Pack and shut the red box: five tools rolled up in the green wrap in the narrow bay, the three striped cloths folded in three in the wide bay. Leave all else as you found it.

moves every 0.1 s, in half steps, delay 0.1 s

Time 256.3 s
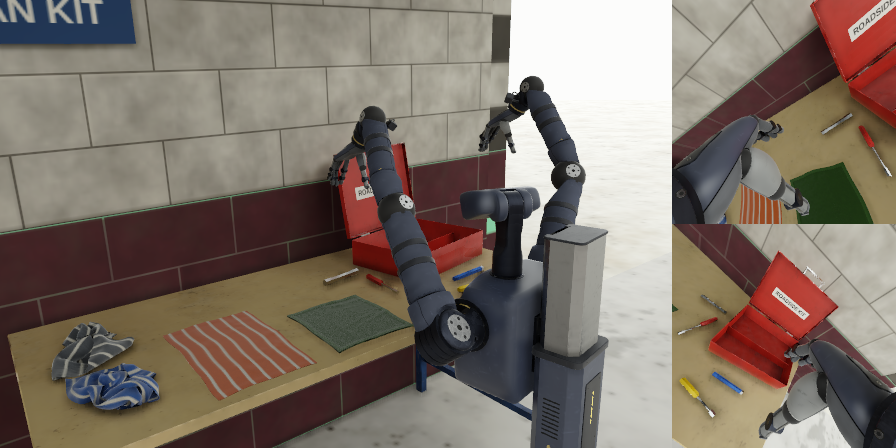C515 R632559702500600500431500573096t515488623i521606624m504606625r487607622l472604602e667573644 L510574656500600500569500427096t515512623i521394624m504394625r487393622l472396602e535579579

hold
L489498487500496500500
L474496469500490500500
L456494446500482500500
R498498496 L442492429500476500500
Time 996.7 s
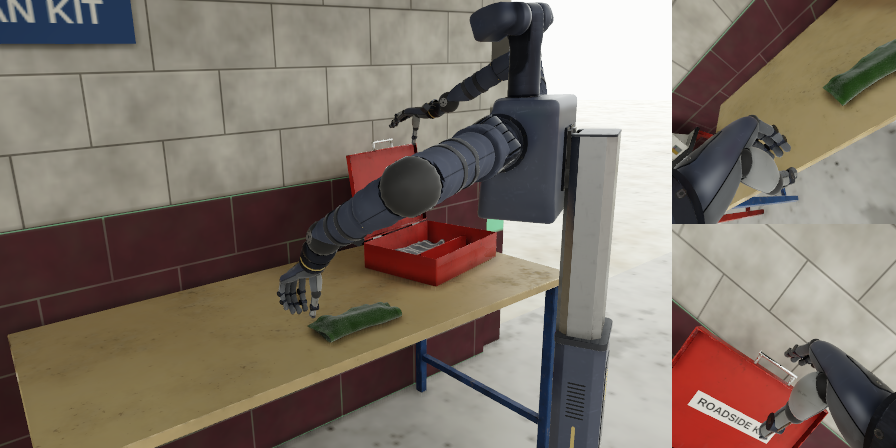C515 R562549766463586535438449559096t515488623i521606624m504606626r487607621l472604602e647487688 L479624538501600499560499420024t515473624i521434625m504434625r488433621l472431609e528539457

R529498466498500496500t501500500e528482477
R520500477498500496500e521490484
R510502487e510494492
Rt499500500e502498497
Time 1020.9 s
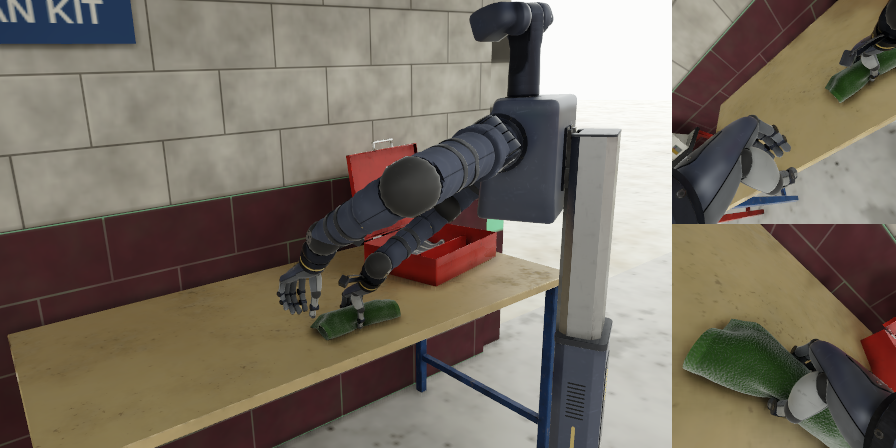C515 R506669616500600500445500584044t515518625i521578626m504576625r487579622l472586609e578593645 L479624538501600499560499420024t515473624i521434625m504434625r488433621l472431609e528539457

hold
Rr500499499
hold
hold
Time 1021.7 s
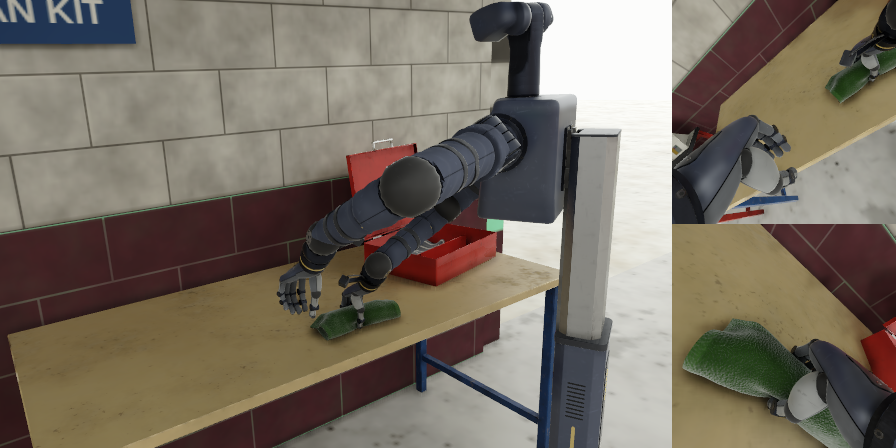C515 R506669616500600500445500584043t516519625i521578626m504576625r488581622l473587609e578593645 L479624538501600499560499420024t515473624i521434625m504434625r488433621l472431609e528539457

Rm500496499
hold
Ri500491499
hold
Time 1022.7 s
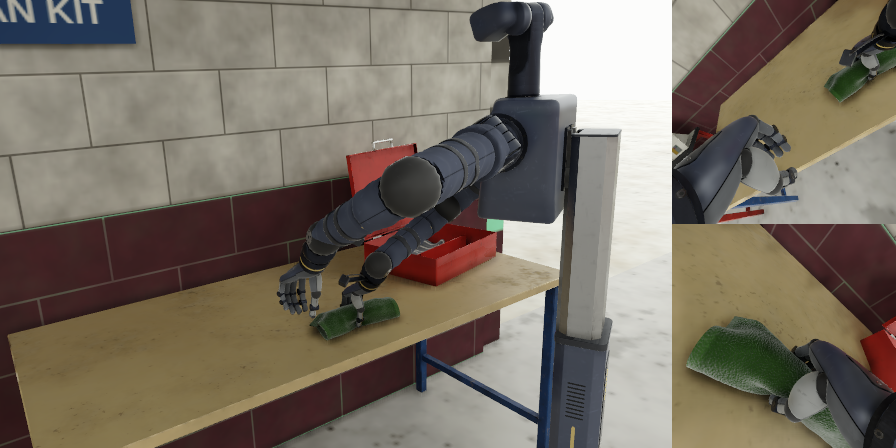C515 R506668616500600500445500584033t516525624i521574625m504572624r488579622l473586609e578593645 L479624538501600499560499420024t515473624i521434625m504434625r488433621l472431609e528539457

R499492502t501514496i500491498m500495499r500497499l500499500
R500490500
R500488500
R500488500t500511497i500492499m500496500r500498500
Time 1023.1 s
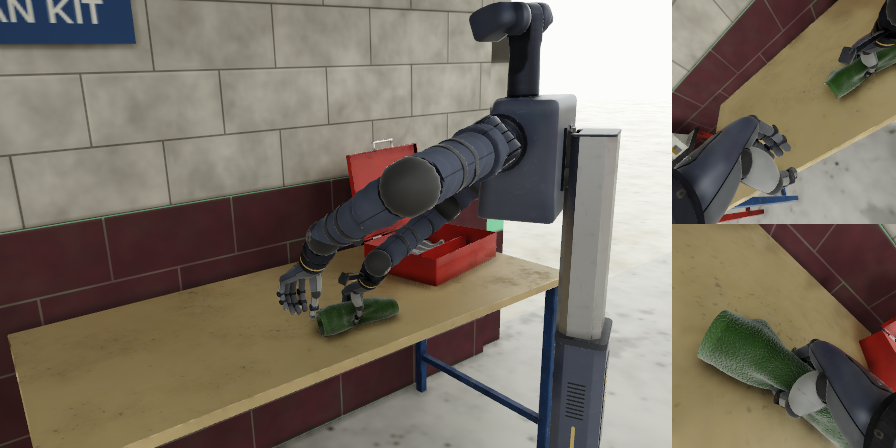C515 R506666616500600500445500584018t517535622i521568624m504568624r488577621l473585609e578592646 L479624538501600499560499420024t515473624i521434625m504434625r488433621l472431609e528539457

R500488500l500499500
R500486500t501510497m500496500r500498500
Rt501512496i500491498m500496499r500498500
R501492498r500497500
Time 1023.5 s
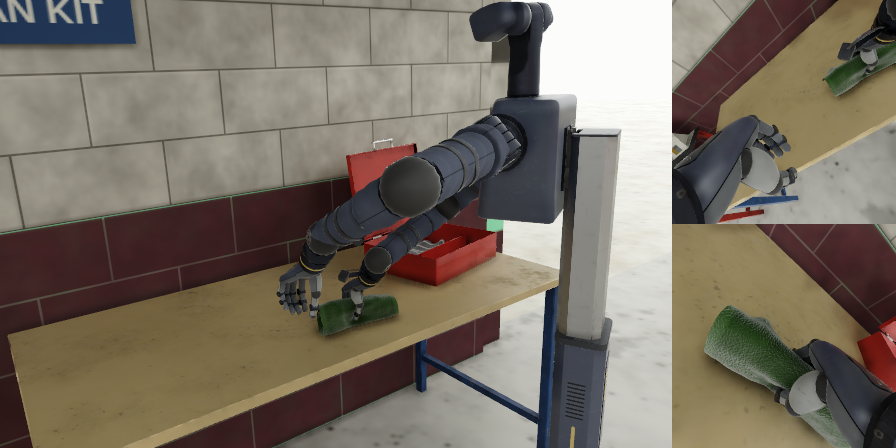C515 R506664616500600500445500584015t516537622i521567625m504566624r488576621l473584609e578592647 L479624538501600499560499420024t515473624i521434625m504434625r488433621l472431609e528539457

Re493494503
Rm500497499
Rr500497499
Ri500491498
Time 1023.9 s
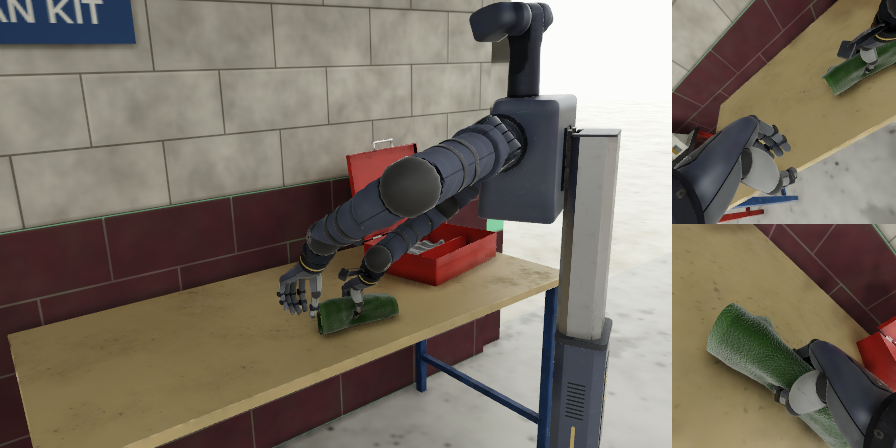C515 R506664616500600500445500584013t516537622i521566625m504565624r488575622l473584609e577591647 L479624538501600499560499420024t515473624i521434625m504434625r488433621l472431609e528539457

Rm500497499
hold
Rt501512496r500498500
hold
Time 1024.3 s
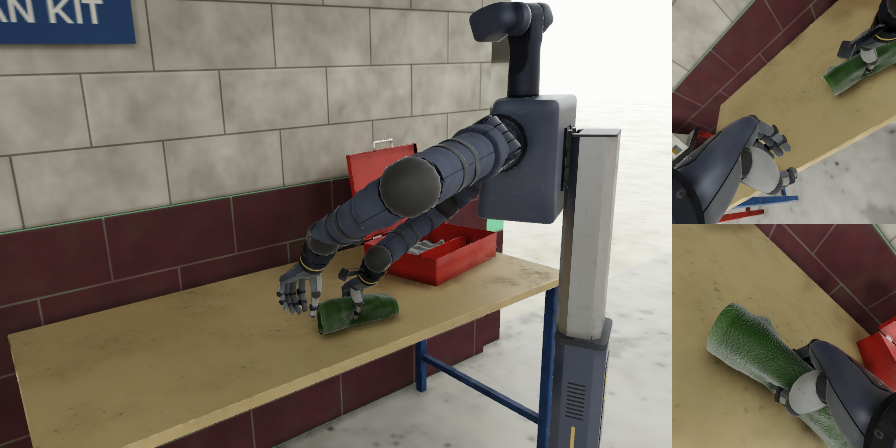C515 R506664616500600500445500584012t516537622i521565625m504564624r488574621l473584609e577591647 L479624538501600499560499420024t515473624i521434625m504434625r488433621l472431609e528539457

hold
Rt501512496i499491498m500497500r500498500
hold
Rr500497500
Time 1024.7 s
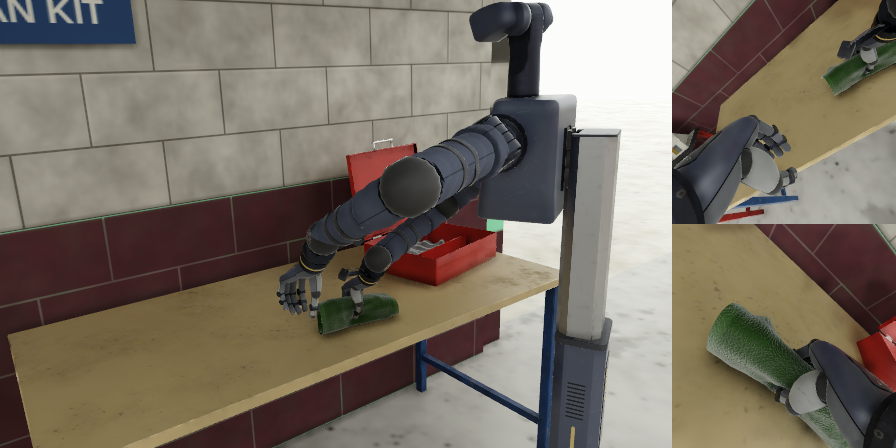C515 R506664616500600500445500584012t516538622i521565625m504563624r488574622l473584609e577591647 L479624538501600499560499420024t515473624i521434625m504434625r488433621l472431609e528539457

Rt501513496i500490498m500497499
Rr500497499
Rr500497499l500499500
Rt501512495i500491497m500497499
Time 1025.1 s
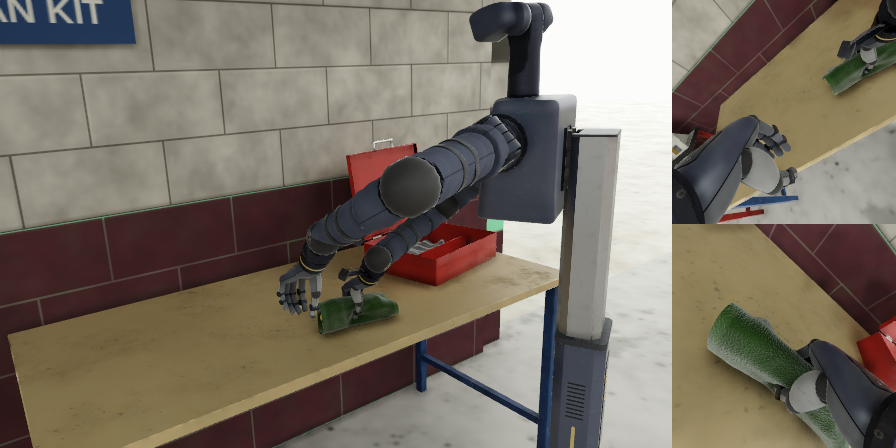C515 R506664616500600500445500584007t516540622i521563625m504562624r488572622l473584609e577591647 L479624538501600499560499420024t515473624i521434625m504434625r488433621l472431609e528539457

hold
hold
Rl500499500
hold
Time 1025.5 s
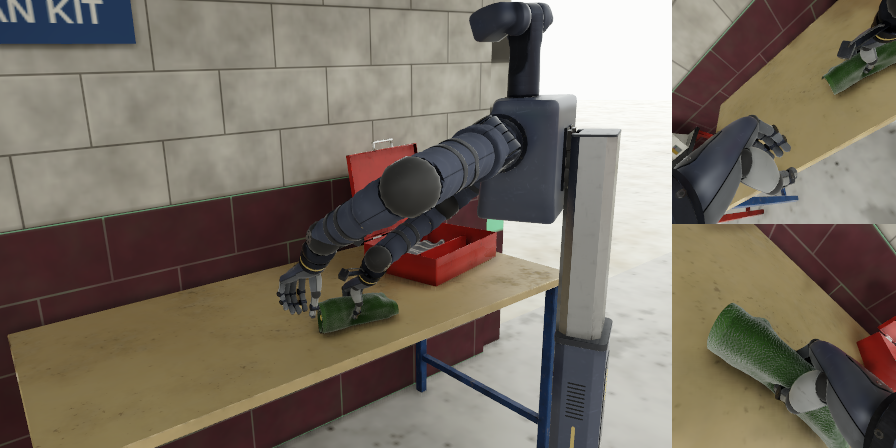C515 R506664616500600500445500584006t516540622i521562624m504561624r488572621l473583609e577591647 L479624538501600499560499420024t515473624i521434625m504434625r488433621l472431609e528539457

R500496500
R500494500l500499500
R500492500
R500490500
R500486500l500499500
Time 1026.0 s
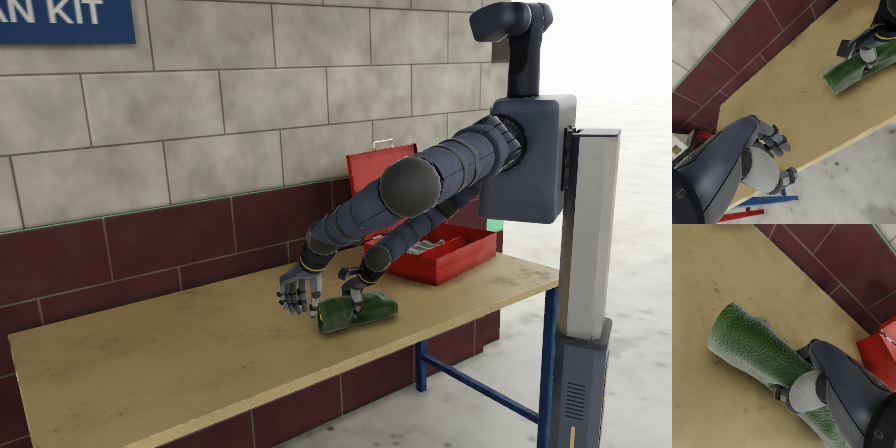C515 R506663616500600500445500584006t516540622i521562624m504561624r488572621l473582609e577591647 L479624538501600499560499420024t515473624i521434625m504434625r488433621l472431609e528539457

R501486498
R501486498l500499500
R500486500l500498500
R502484501
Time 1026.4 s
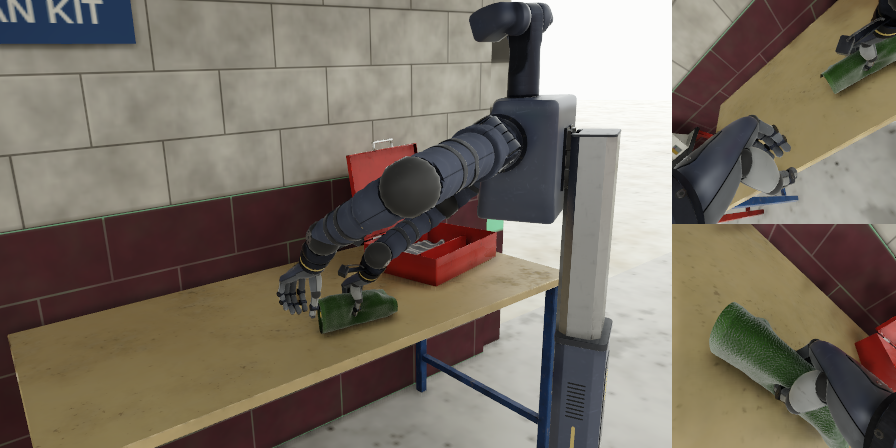C515 R506661616500600500445500584006t516540622i521562624m504561624r488572621l473582609e577591648 L479624538501600499560499420024t515473624i521434625m504434625r488433621l472431609e528539457

R502484501
R500486500l500498500
R500490500
R500492500
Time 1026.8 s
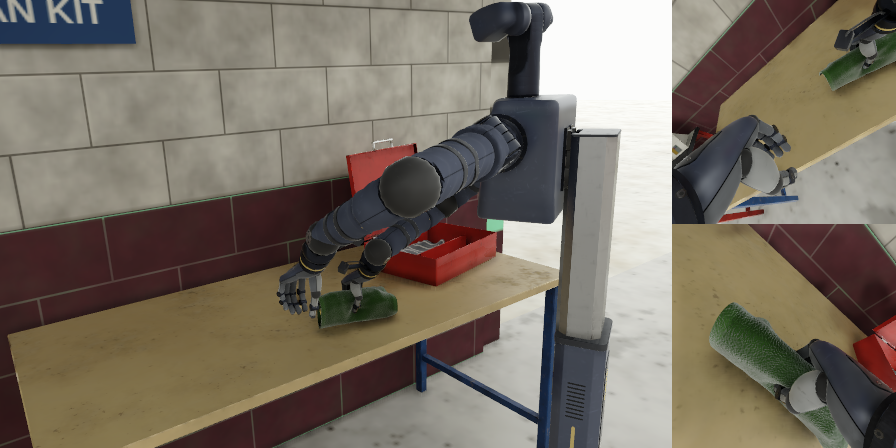C515 R506659616500600500445500584006t517540622i521562624m504561624r488571621l473580609e577590649 L479624538501600499560499420024t515473624i521434625m504434625r488433621l472431609e528539457

Rl500498500
hold
hold
Rl500498500
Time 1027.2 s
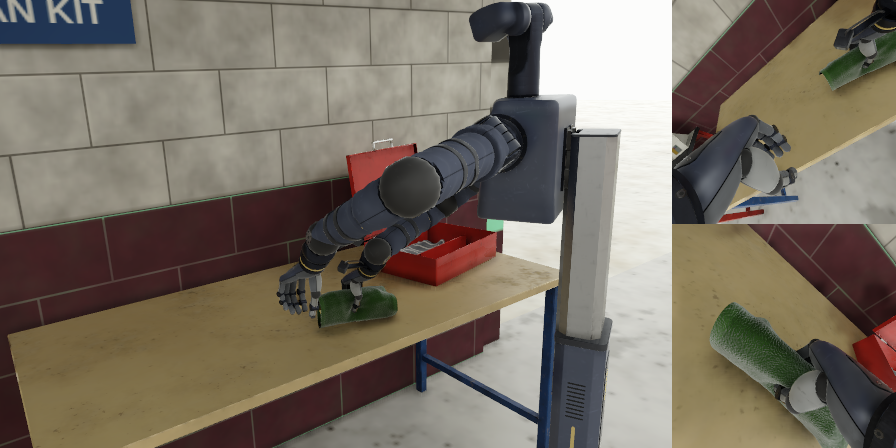C515 R506658616500600500445500584006t517540622i521562624m504561624r488571621l473579609e577590649 L479624538501600499560499420024t515473624i521434625m504434625r488433621l472431609e528539457

Rr500498500
Rl500498500
Rl500498500
Rr500497499
Rl500498501
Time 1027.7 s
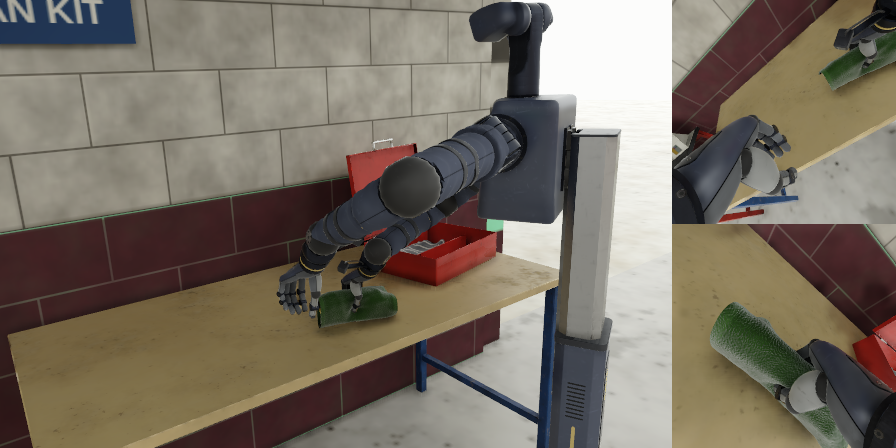C515 R506659616500600500445500584006t517540622i521562624m504561624r488571622l473578609e577590649 L479624538501600499560499420024t515473624i521434625m504434625r488433621l472431609e528539457

hold
hold
Rr500498500l499500500
hold
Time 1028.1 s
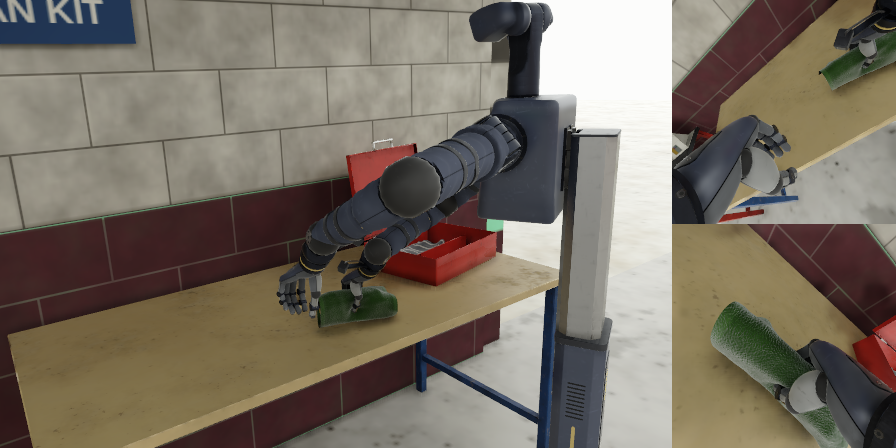C515 R506659616500600500445500584006t517540622i521562624m504561624r488570621l473577610e577590649 L479624538501600499560499420024t515473624i521434625m504434625r488433621l472431609e528539457

R502492501501500498500
R502490501r500497499l500499500
R500488500502500497500
R503486499503500495500
